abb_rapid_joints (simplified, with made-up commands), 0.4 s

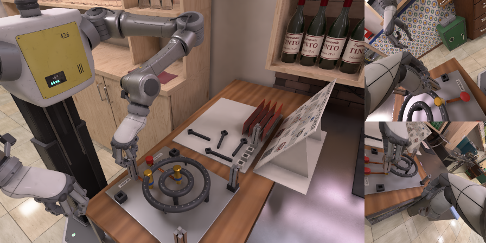R joints 41 97 -62 141 51 -37 43, 487 -323 220, 0 0 -100, 85 53 0, 32, tips 15 27 134, 26 76 135, 7 75 135, -11 43 71. L joints 83 36 -90 121 67 -39 19, 474 -100 185, 0 1 -100, 0 100 1, 19, tips 16 -32 134, 26 -68 135, 7 -67 135, -11 -46 60. Torso joints 864. Base. Camera 895 -445 676, -43 69 -58, 86 50 -5
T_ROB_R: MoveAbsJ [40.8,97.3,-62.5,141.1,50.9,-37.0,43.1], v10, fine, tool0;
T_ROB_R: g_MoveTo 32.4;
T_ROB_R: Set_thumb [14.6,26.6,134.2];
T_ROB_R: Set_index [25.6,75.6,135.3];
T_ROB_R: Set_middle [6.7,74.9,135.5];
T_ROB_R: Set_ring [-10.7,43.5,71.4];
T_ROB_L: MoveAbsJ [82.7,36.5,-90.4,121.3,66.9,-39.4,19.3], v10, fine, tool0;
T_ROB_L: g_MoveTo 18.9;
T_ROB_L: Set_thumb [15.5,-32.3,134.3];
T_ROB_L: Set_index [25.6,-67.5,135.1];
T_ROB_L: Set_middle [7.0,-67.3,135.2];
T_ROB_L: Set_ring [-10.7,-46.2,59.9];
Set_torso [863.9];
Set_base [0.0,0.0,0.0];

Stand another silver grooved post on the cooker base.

T_ROB_R: MoveAbsJ [41.0,97.3,-62.4,141.3,51.1,-37.2,43.2], v10, fine, tool0;
T_ROB_R: g_MoveTo 32.9;
T_ROB_R: Set_thumb [14.5,26.1,134.2];
T_ROB_R: Set_index [25.6,76.2,135.6];
T_ROB_R: Set_middle [6.8,75.6,135.8];
T_ROB_R: Set_ring [-11.0,43.7,71.4];
T_ROB_L: MoveAbsJ [82.9,28.0,-93.4,116.9,68.9,-36.2,12.0], v200, fine, tool0;
T_ROB_L: g_MoveTo 3.9;
T_ROB_L: Set_thumb [15.5,-48.3,129.2];
T_ROB_L: Set_index [24.6,-60.8,133.0];
T_ROB_L: Set_middle [6.3,-58.6,131.5];
T_ROB_L: Set_ring [-10.7,-46.1,60.2];
Set_torso [862.7];
Set_base [-0.1,-0.1,0.0];
